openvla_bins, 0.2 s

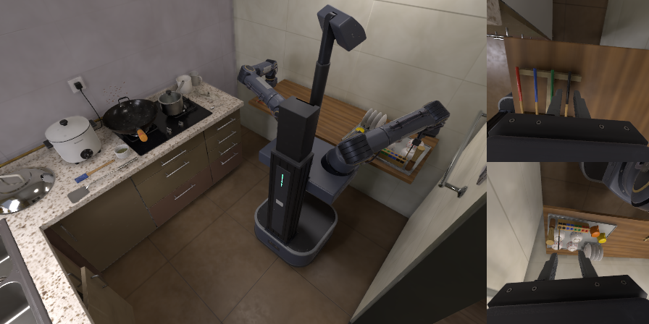R 732 -116 1100, 30 24 92, -87 -33 37, 40. L 191 -492 1874, 4 70 72, 69 -54 48, 22. Base. Camera 1782, -3 -70 -72

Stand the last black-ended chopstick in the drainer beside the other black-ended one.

128 128 128 128 128 128 93 128 134 133 128 128 128 50 128 128 128
